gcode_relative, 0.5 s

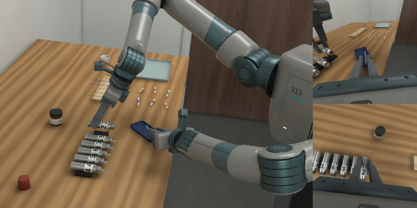R 456 -577 62, 24 -35 -90, -82 -58 0, 24. L 312 -435 31, -35 -85 -40, -93 38 0, 16. Camera 1325 427 876, -66 -57 -48, -68 73 8

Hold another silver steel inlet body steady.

T1 G91 G1 X-0.1 Y0.3 Z-24.8 A0.0 B0.0 C0.0 S0.4
T2 G91 G1 X67.4 Y-7.0 Z21.9 A-3.2 B0.7 C8.9 S16.1
